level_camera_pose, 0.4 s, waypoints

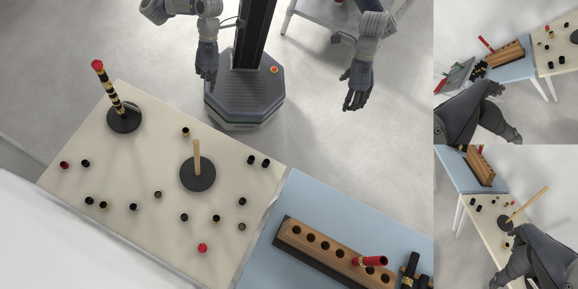R 23 978 634, 0 100 0, -1 0 -100, 72, tips 15 -12 123, 15 105 124, 6 44 75, -10 40 67, -21 39 60. L 473 944 554, 0 100 0, 1 0 100, 96, tips 15 12 123, 21 -106 124, 4 -100 125, -12 -104 122, -28 -104 103. Base. Camera 1202, 4 93 36, 100 -4 0
R506744408500600500499500400072t500500500i500500500m500500500r500500500l500500500 L618736389500600500501500600096t500500500i500500500m500500500r500500500l500500500 B500500500

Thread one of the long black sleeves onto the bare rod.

R506745408500600500499500400071m500499500r500501500l500500499 L618736389500600500501500600071i495500500m502557452r503564448l507566461
